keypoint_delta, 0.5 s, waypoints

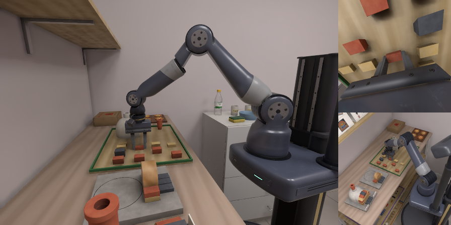R -141 314 696, 0 100 0, -98 0 -18, 39. Base. Camera 335, 0 22 98, 100 1 0

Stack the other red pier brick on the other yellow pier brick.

R510470470494500499506500501 B500500500
